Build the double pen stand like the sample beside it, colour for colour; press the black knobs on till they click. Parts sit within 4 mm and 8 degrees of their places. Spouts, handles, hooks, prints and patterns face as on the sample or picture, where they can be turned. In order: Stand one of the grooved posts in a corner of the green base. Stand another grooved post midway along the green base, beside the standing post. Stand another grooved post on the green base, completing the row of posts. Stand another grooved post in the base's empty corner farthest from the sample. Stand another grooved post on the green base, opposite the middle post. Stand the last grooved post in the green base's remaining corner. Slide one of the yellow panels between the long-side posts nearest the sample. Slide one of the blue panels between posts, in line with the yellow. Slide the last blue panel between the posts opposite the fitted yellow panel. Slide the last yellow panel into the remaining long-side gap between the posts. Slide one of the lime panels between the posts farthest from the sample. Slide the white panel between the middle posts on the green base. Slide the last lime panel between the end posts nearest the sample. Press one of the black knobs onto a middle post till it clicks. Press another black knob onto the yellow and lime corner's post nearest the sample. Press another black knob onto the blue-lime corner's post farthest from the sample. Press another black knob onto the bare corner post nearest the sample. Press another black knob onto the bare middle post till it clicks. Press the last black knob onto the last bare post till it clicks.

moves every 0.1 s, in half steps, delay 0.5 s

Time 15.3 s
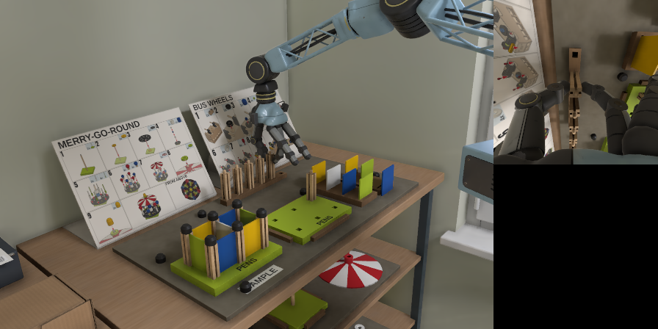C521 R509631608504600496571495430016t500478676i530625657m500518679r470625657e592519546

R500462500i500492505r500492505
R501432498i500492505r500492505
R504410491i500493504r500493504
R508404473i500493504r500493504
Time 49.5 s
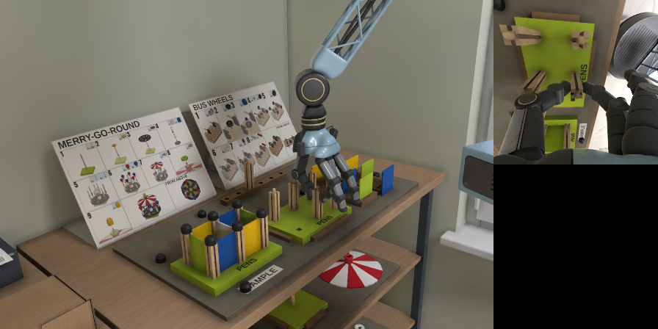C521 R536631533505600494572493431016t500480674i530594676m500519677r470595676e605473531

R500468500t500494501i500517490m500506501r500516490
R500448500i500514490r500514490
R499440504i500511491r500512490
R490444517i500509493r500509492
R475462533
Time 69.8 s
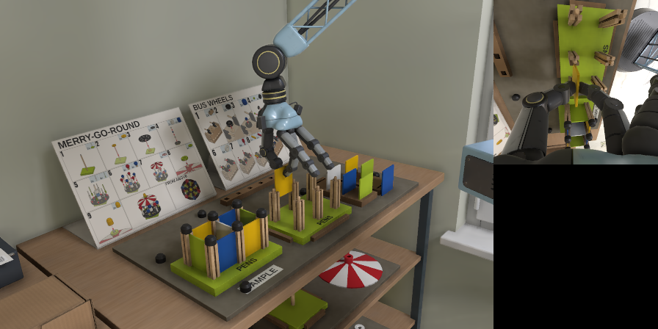C521 R514617540508599490571487430000t500490674i530626655m500510677r470626655e599477531

R500502500
hold
hold
Rt500515492m500474486
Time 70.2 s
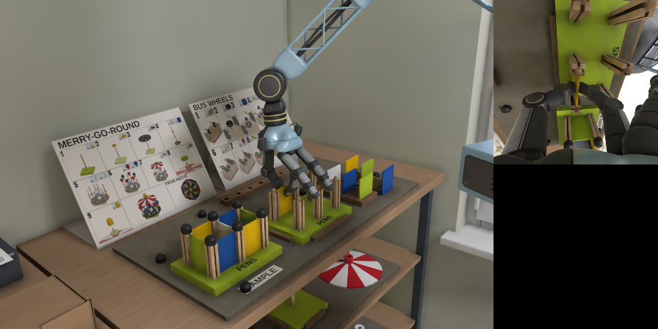C521 R514630540508599490571487430000t500490674i530626655m500510677r470626655e595485534

R500498500t500499500m500499500
Rm500500501
Rm500501500
Rt500500499
Rm500500499
Rt500497500m500502499
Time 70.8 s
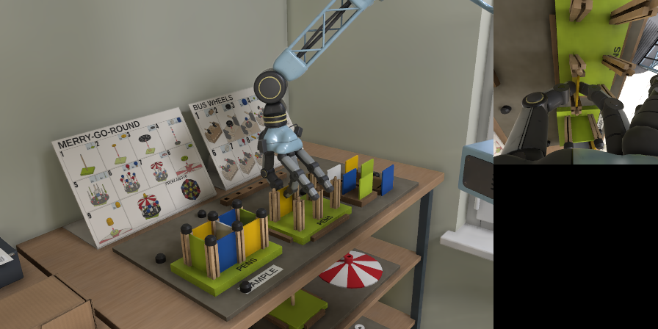C521 R514631540508599490571487430000t500490674i530626655m500510677r470626655e595486534

R502496500t500498500m500501499
R502484500t500494500m500504499
R500468500t500494501i500499501m500505501r500499501
R500448502t500494501
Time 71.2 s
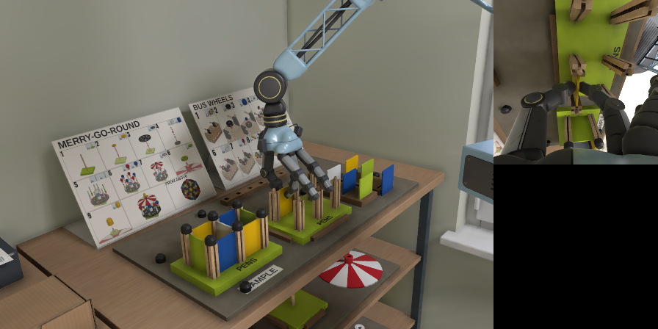C521 R514631540508599490571487430002t500488674i530626655m500513678r470626655e595486534

R505438503t500496501m500503501r500499501
R521446509
R544466518t500498501i500500501
R570486534500500500500
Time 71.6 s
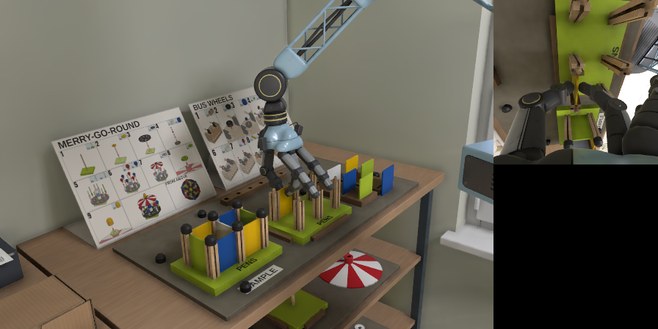C521 R514628540508599490571487430008t500484674i530626655m500515677r470626655e595485534

R589496543
R603500548
R605500550502498500500
R605500550
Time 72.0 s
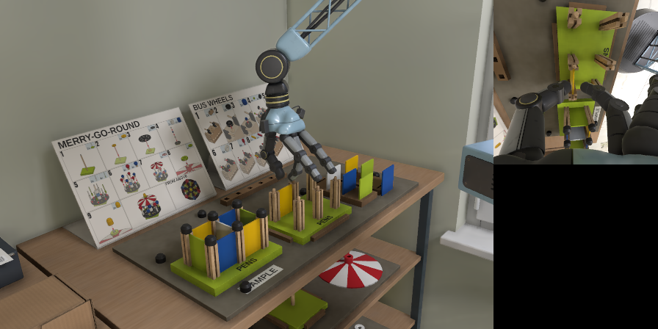C521 R516618541508599490571488430016t500480675i530625656m500519678r470625656e600478532

R605498550
R605500550500500500500
R606500552
R605500550502500500500
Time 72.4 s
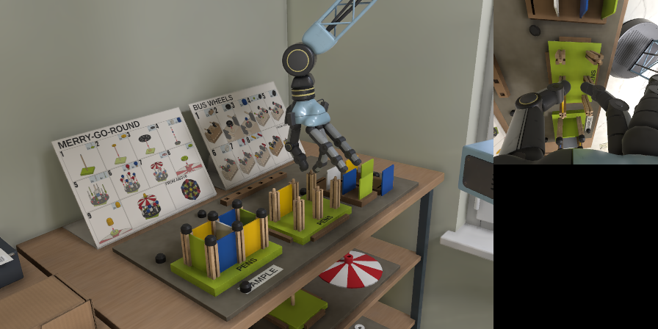C521 R535617550508599491571488430018t500478676i530625657m500519678r470625656e613472534

R603500550
R601500549
R599500547500498500500
R589502541
